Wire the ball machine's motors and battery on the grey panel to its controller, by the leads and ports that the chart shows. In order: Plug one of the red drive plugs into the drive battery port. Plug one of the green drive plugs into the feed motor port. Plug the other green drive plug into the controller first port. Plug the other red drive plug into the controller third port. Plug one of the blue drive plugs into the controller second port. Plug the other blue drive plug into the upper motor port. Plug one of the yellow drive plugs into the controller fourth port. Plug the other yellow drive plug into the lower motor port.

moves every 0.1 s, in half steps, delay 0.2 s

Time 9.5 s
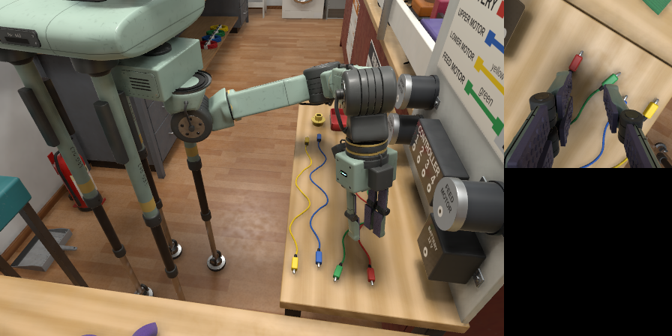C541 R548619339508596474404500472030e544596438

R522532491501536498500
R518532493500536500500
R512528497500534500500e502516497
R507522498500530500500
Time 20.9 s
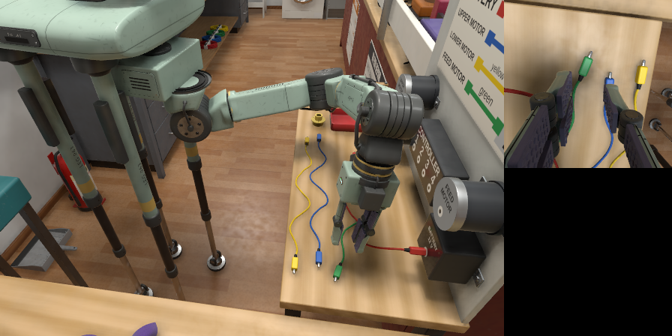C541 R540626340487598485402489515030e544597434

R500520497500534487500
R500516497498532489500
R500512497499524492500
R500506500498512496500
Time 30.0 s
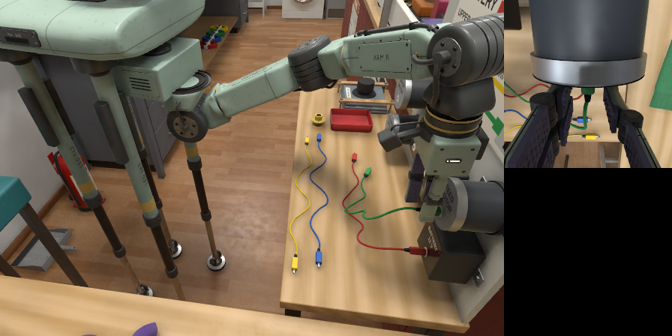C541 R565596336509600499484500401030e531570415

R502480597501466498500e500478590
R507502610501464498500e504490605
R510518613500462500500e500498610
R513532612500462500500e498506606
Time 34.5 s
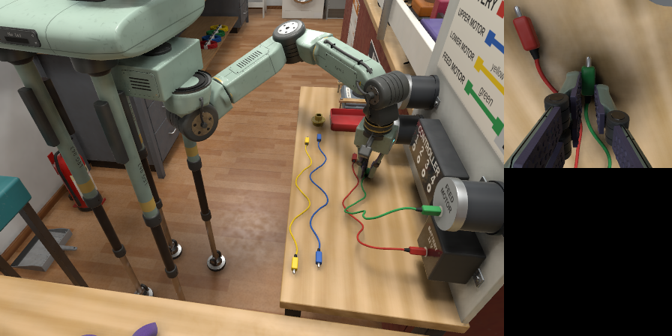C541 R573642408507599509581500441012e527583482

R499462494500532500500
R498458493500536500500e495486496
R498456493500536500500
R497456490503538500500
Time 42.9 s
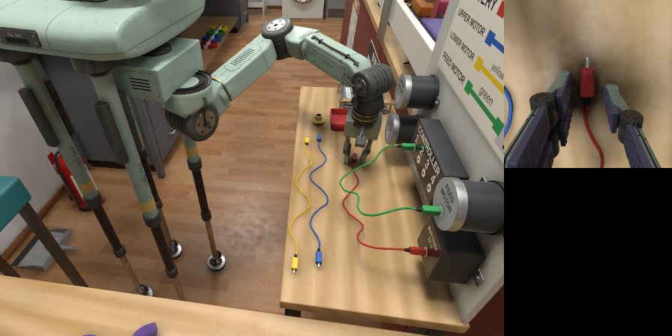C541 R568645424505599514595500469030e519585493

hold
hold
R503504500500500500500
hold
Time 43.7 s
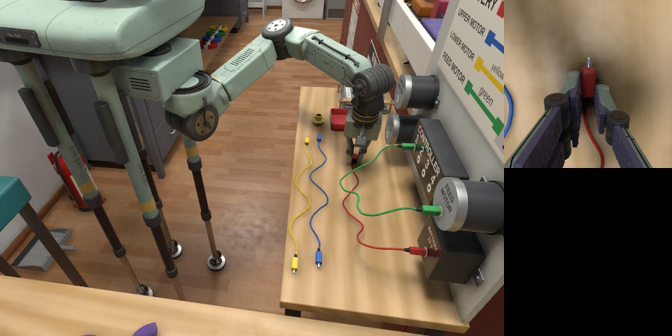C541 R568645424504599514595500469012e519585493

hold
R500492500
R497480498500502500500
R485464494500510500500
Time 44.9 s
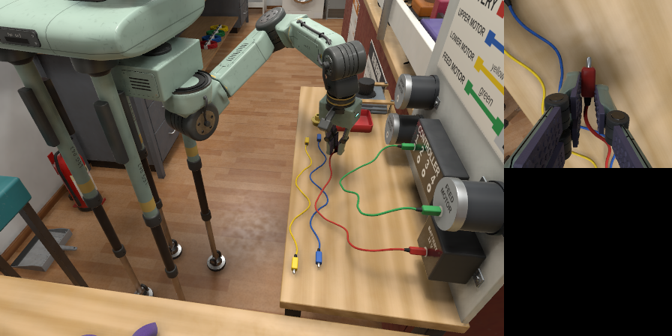C541 R548627412510599511574500432012e516577492

R483456430500540500500
R509452434500538500500
R527446440500538500500
R546452445500538500500
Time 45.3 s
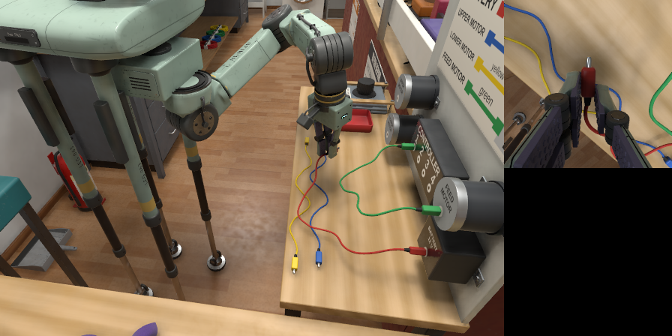C541 R544617398513599508551500414012e522573481

R558462446500538500500
R567480448498538499500e530508447
R571496448498540499500e529512452
R573510452500540497500
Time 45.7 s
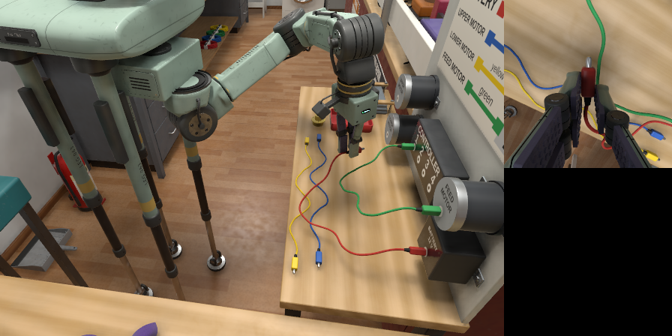C541 R555609386513599504525500403012e529574469

R573518460500538497500
R563520470500536497500
R550518480500534497500
R536510489498524499500
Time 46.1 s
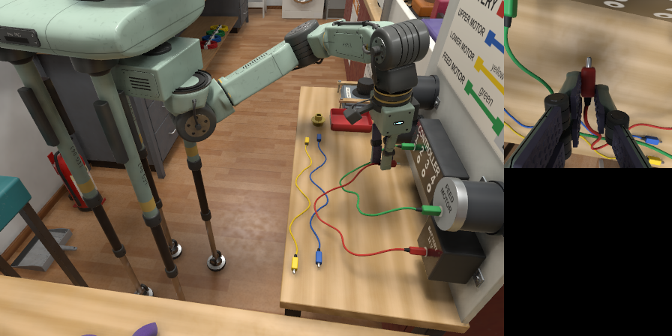C541 R570612377514599500496501400012e535579459

R524506495498514499500
R511502498
hold
R502500501
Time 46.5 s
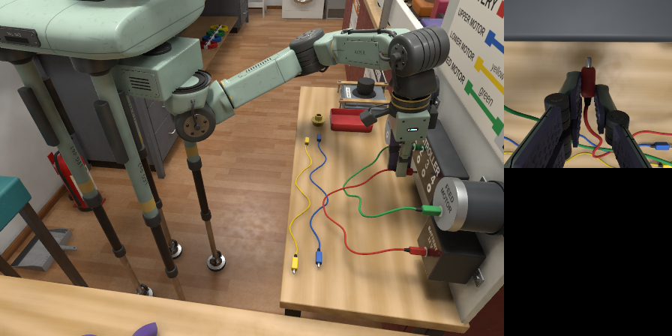C541 R575613376514599498483500401012e537582458

hold
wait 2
R506502499
R511502498
R515502496e499496494
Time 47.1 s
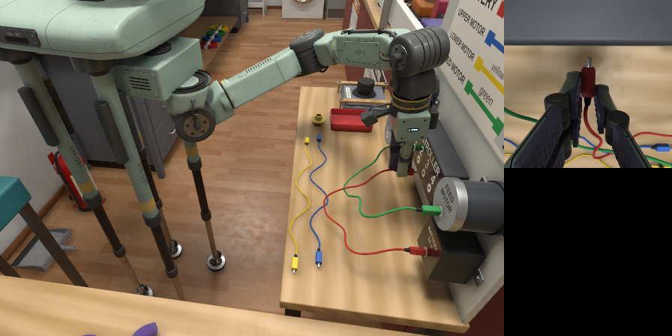C541 R576613376515599498484500401012e537582458

R515500496
R515498496
R518500496
R521500496
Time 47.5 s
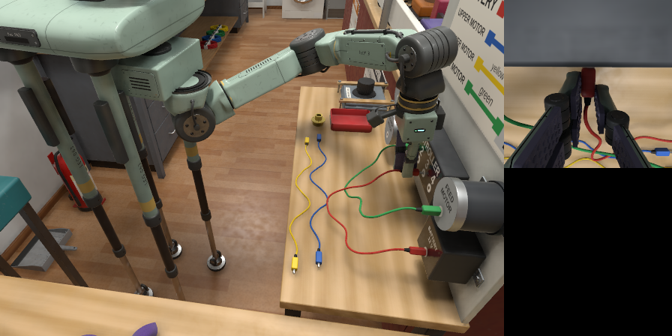C541 R579613375514599498484500401012e537581456

R521500496
hold
hold
R504502498
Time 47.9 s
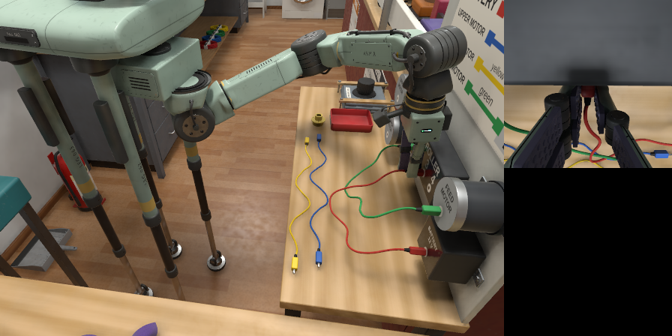C541 R580613375513599498484500401012e538582454

R497502500
hold
R497500500
hold
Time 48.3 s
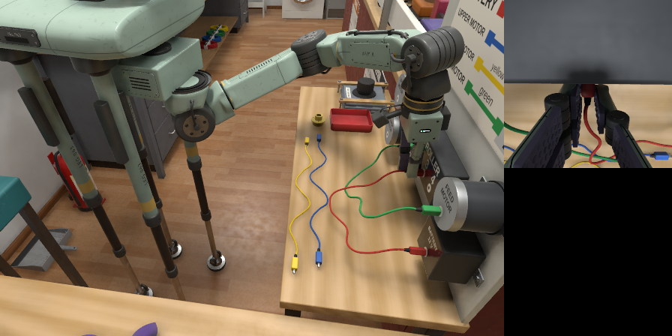C541 R580614375515599498484500401012e538582455

hold
R498500499500500500518
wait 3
R497500500
hold
hold
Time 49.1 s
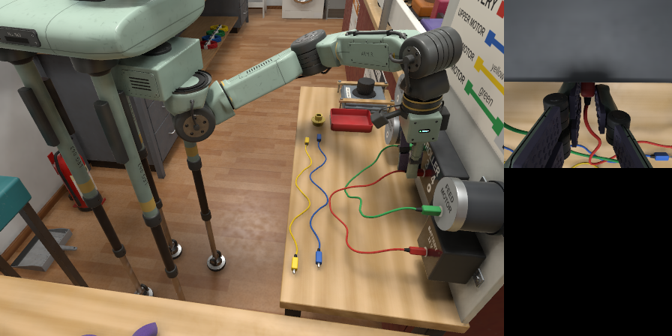C541 R580614375515599498484500401023e538582455

hold
R498496499
R496492499
R486484499500504500500
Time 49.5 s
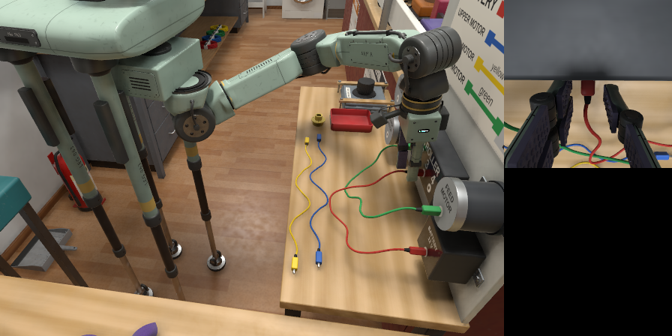C541 R580613375515599498484500401030e538582455

R473476500500512500500
R460472497500522500500
R448474493500530500500e492488511
R443480490500534500500e493490510
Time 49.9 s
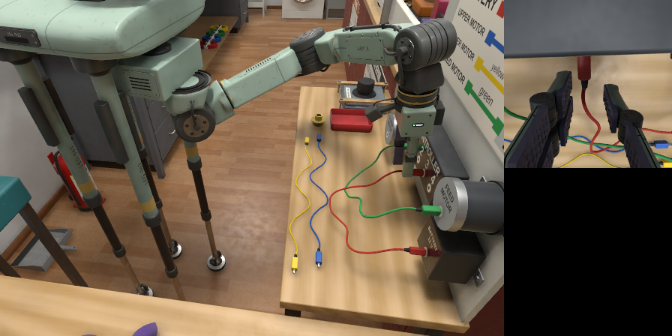C541 R574609375515599496475500403030e537580457

R440482487502536501500e496496505
R441486486500536503500e499500502
R440490483500536503500
R439494482500536500500
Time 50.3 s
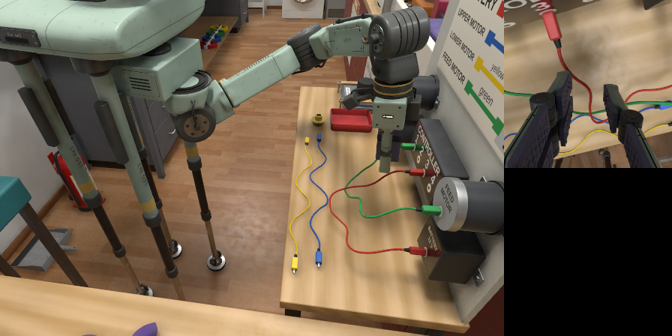C541 R562605372513599493451500413030e536579458

R438496479500536500500
R440498477502536501500
R444502475500536503500
R444506471499536502500e507506480
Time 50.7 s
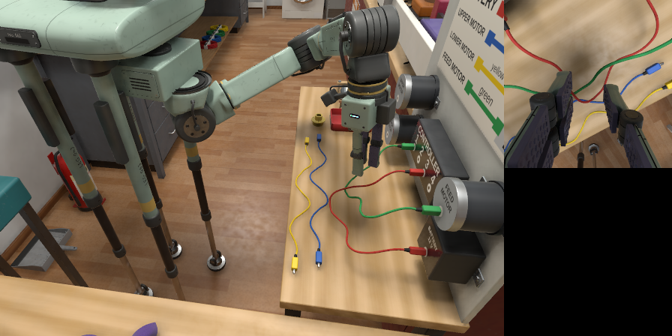C541 R547604367511599490427501431030e536580456

R445510466499536502500e508506476
R449514464500536500500e510508470
R454522461502536501500
R466530459502536501500
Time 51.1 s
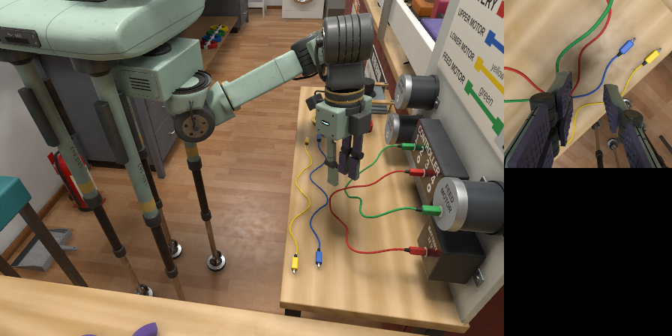C541 R536606360507599487411500454030e538582451

R474538458499536502500
R483548462499536502500
R493554470500536500500e512530481
R498556476500536500500e504512498
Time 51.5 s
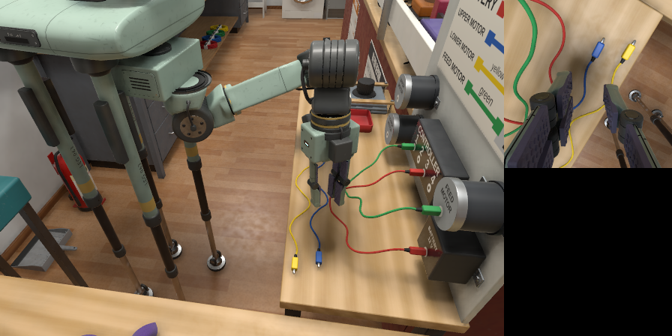C541 R531615352503599486402500479030e542588443

R500558483500536500500e503512502
R503554490500534500500e508528503
R502544494498532499500e509534502
R500532497498526499500e506526502
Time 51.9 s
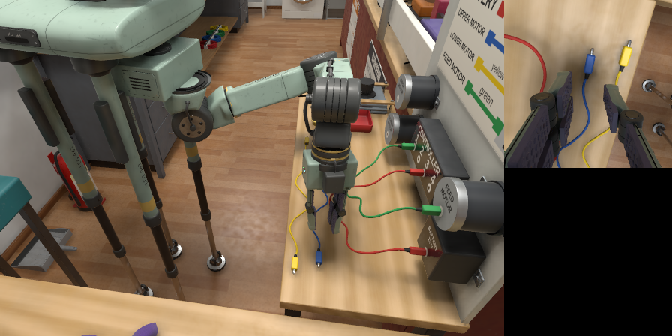C541 R531626349500599486400500503030e543592442

R500522500500516500500
R502512501500508500500
hold
R500500500
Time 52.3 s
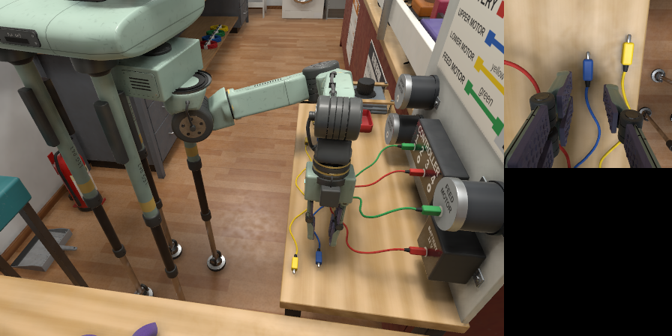C541 R531631348498599486401500516030e544596443

hold
hold
R498516499
R500532497
R500544497
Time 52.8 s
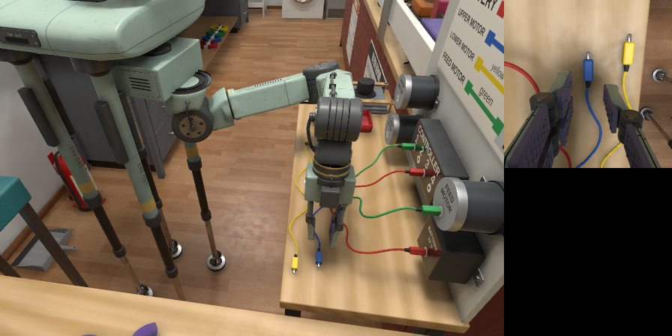C541 R531632348498599486401500516030e544597443

R498546499
R500542500
R502534501e501510506
R500524500
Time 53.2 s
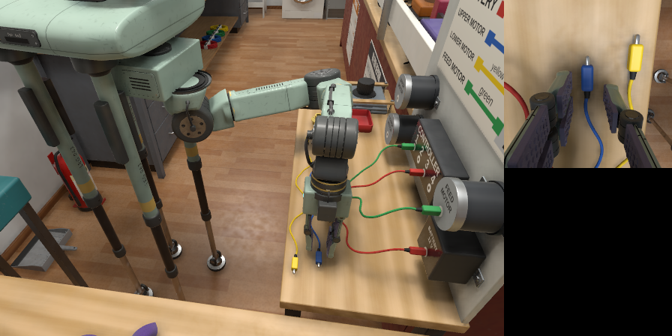C541 R531643348498599486401500516030e545602443

R500514500
hold
R500504500
R500504500502500501470
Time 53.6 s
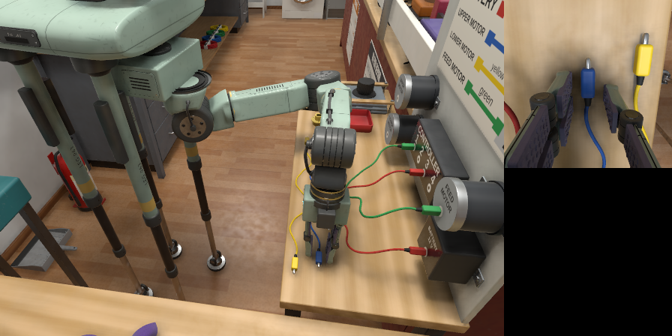C541 R531645348498599486401501516030e545603444

hold
hold
R497504500499500502500
hold
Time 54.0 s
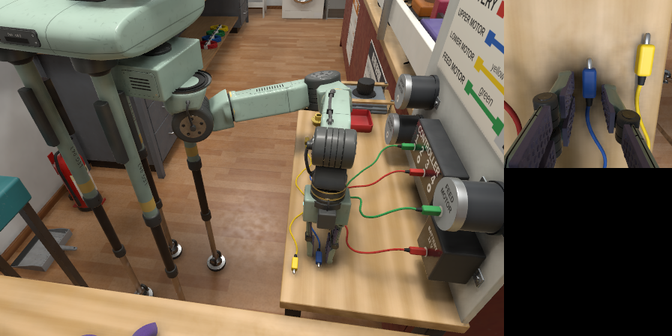C541 R531645348498599487401501517014e545603443

hold
hold
hold
hold
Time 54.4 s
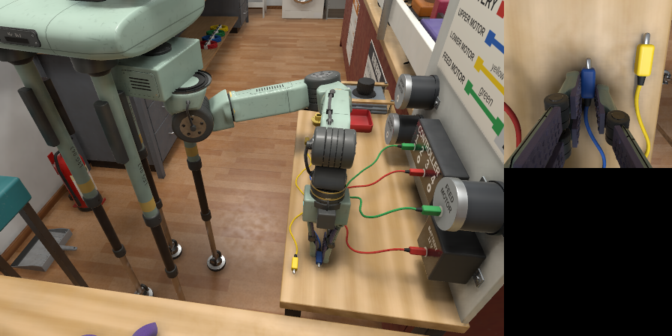C541 R531645348498599486401501516012e545603444

hold
R497494500
R496484502
R495464506500492500500
R493448512500482500500
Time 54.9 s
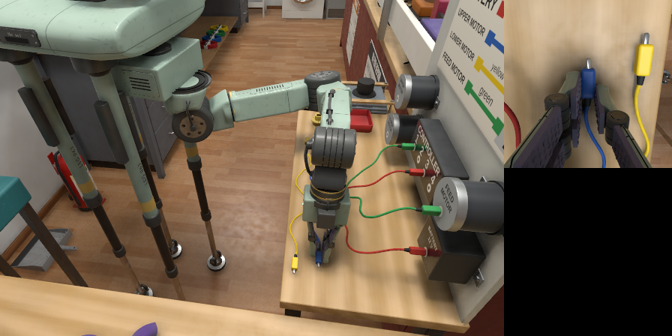C541 R530644348498599486401500516012e545603444

R489436522500474500500
R487432528502468501500e487448520
R488430533502464501500
R490430537500464500500
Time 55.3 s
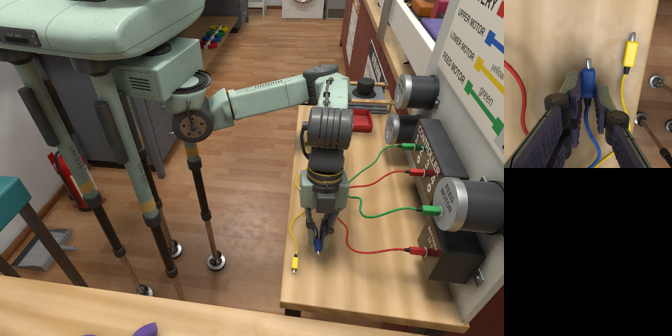C541 R529633351500599485400500502012e543595447

R493434542500464500500
R498438546502464501500
R504440551502464501500
R513446552500464500500e475464546
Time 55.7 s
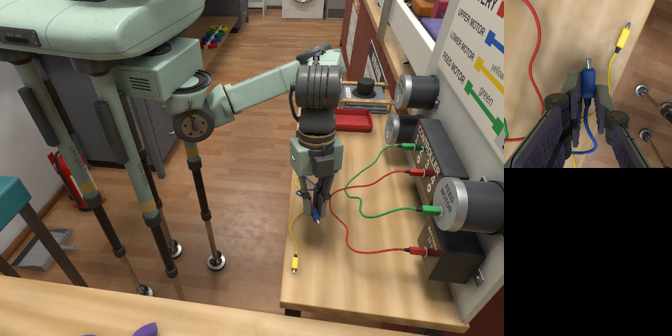C541 R527618360504599486403500475012e539585454

R525454556500464500500e472468551
R537462558500464500500
R548476553502466501500
R557488550502464501500
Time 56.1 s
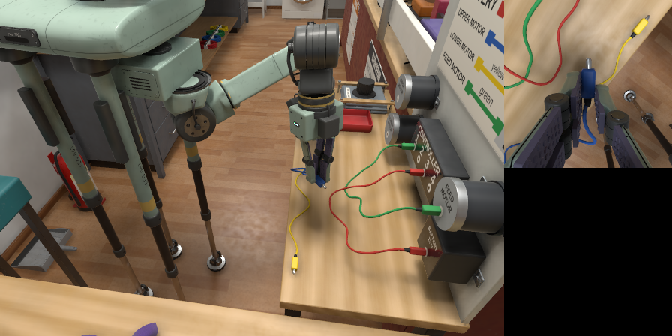C541 R531607371507599487413500450012e534579464

R565500544500464500500
R568506539501464498500e486498529
R572514531501464498500e489496522
R574516525500464497500e493498512
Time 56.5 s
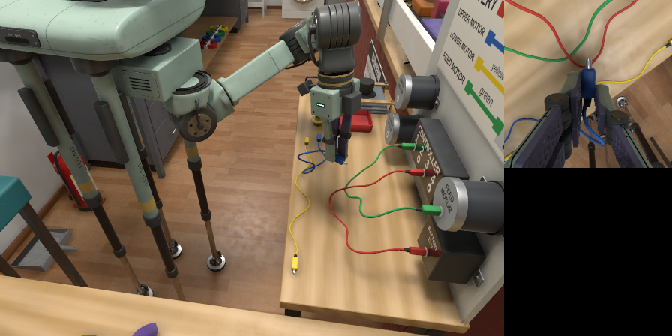C541 R543605382510599490430499429012e531579472

R574520521500464500500e499502504
R575522514500464500500e502502497
R572520507500464497500
R572520504500464497500
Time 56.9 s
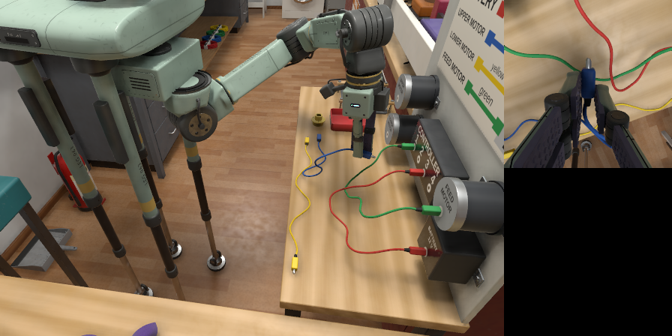C541 R559609387511599493451499413012e530579473

R562516501500466497500
R550512497501468498500
R532506497501478498500
R520502497500490497500
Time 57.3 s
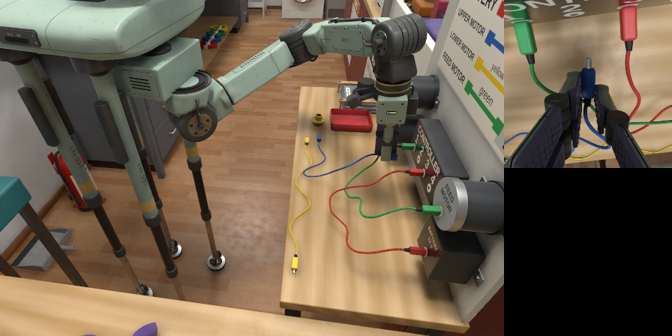C541 R574613388514599496476500403012e532580469

R510502497498496499500
hold
hold
hold
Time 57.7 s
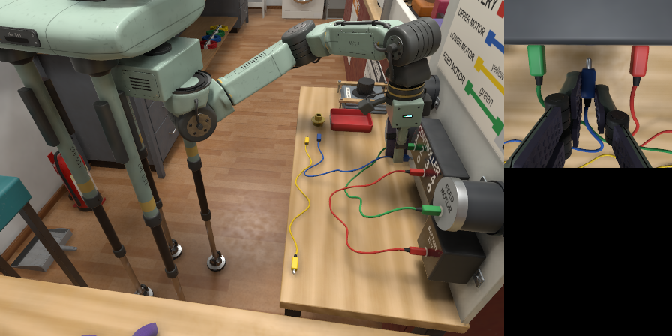C541 R577614387514599497484500401012e533580467

R506498499e498492496
R513498500
R516500499
R517500498
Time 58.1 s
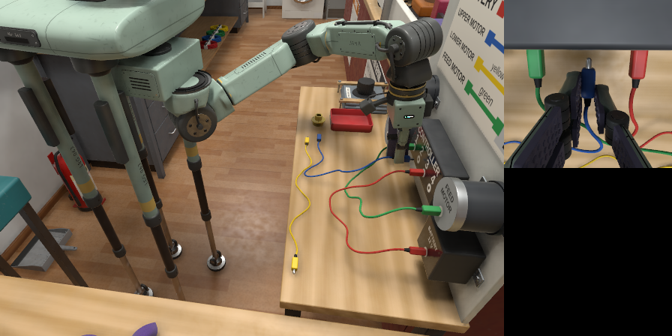C541 R579613387514599497484500401012e533579467

R515500496
R516500495
R518500496
R519500494
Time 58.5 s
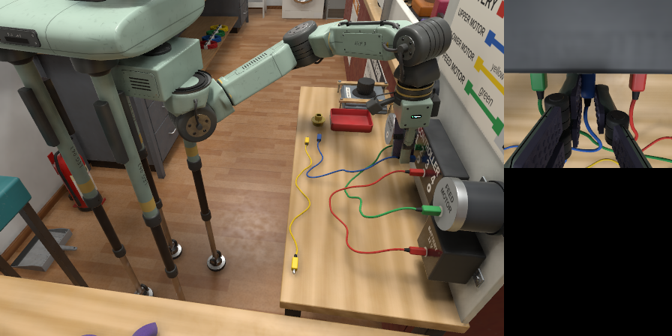C541 R581613387513599498484500401012e534580465

R518500496
R510500497
R504500498
R497500498
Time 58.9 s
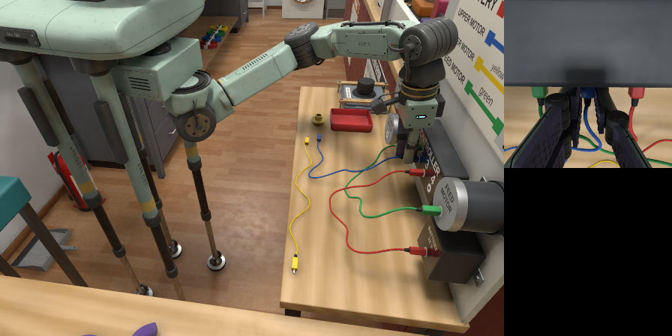C541 R582613386513599498484500401012e534580464

R496500499
hold
hold
R496500499500500500518
